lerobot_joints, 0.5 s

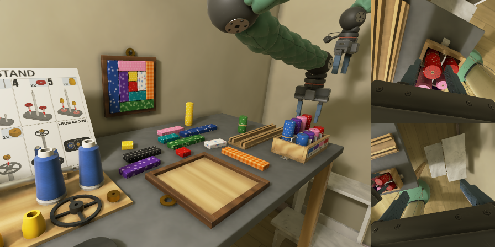R joints -40 126 2 127 89 -40 52, 545 -456 288, 0 0 -100, 0 -100 0, 110. L joints 66 8 -103 99 63 -79 17, 549 -213 108, 0 0 -100, -98 -19 0, 52. Torso joints 913. Base. Camera 232 692 317, 72 -63 -29, -65 -76 5
{"right_j1.pos": -39.9, "right_j2.pos": 126.2, "right_j3.pos": 2.2, "right_j4.pos": 126.7, "right_j5.pos": 88.9, "right_j6.pos": -39.8, "right_j7.pos": 51.6, "right_grip.pos": 100, "left_j1.pos": 65.8, "left_j2.pos": 7.7, "left_j3.pos": -102.7, "left_j4.pos": 98.6, "left_j5.pos": 63.0, "left_j6.pos": -78.9, "left_j7.pos": 17.1, "left_grip.pos": 47, "t1.pos": 913.1, "forward.pos": 0.0, "left.pos": 0.0, "turn_left.pos": 0.0}

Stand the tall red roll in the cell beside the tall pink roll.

{"right_j1.pos": -39.7, "right_j2.pos": 126.2, "right_j3.pos": 2.2, "right_j4.pos": 126.8, "right_j5.pos": 89.0, "right_j6.pos": -39.9, "right_j7.pos": 51.6, "right_grip.pos": 100, "left_j1.pos": 69.8, "left_j2.pos": 8.5, "left_j3.pos": -99.5, "left_j4.pos": 103.5, "left_j5.pos": 67.2, "left_j6.pos": -82.9, "left_j7.pos": 19.0, "left_grip.pos": 83, "t1.pos": 912.0, "forward.pos": 0.0, "left.pos": 0.0, "turn_left.pos": 0.0}
